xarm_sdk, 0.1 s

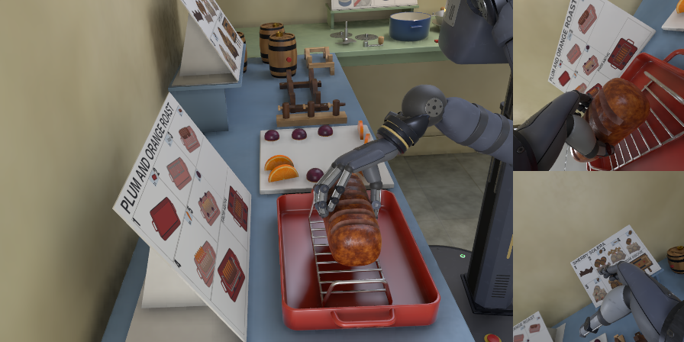R 481 -177 429, 42 84 -35, 90 -43 5, 96, tips 15 -12 123, 21 106 124, 4 106 125, -13 107 122, -28 104 102. L 379 552 107, 10 42 -90, -98 -14 -17, 75, tips 16 -2 125, 21 -92 125, 4 -93 125, -12 -94 121, -28 -89 109. Base. Camera 412 1250 591, 15 -86 -50, -99 -14 -6
right.set_servo_cartesian([481.1, -177.3, 429.4, 171.8, -69.2, 72.1])
right.set_gripper_position(850)
right.move_thumb(14.9, -12.0, 123.1)
right.move_index(21.1, 105.6, 124.2)
right.move_middle(3.9, 106.3, 125.3)
right.move_ring(-12.5, 106.7, 121.6)
right.move_little(-28.1, 104.4, 102.2)
left.set_servo_cartesian([378.6, 551.9, 107.2, -169.4, 23.4, -77.7])
left.set_gripper_position(668)
left.move_thumb(15.6, -1.9, 124.5)
left.move_index(21.2, -92.0, 125.4)
left.move_middle(4.2, -92.6, 125.4)
left.move_ring(-12.3, -93.9, 121.2)
left.move_little(-27.8, -88.7, 109.4)
base.move(0.0, 0.0, 0.0)

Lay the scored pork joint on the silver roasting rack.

right.set_servo_cartesian([480.2, -179.0, 429.5, 171.7, -69.3, 72.2])
left.set_servo_cartesian([377.9, 550.3, 111.1, -169.3, 23.5, -77.7])
left.set_gripper_position(539)
left.move_thumb(13.6, -40.2, 119.6)
left.move_index(20.9, -74.2, 125.4)
left.move_middle(4.1, -81.8, 124.0)
left.move_ring(-12.2, -86.9, 121.4)
left.move_little(-27.8, -88.9, 109.7)
base.move(-0.1, 0.0, 0.0)
